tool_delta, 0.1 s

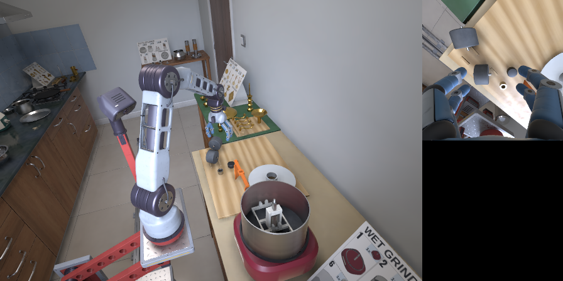R -38 695 1061, 1 100 0, 88 -1 -47, 91, tips 18 -54 147, 18 54 147, -18 54 147, -18 -53 146. Base. Camera 870, -7 56 82, 99 12 0

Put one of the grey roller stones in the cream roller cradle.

R534465519501500492501t500500500i500501500m500500500r500500500
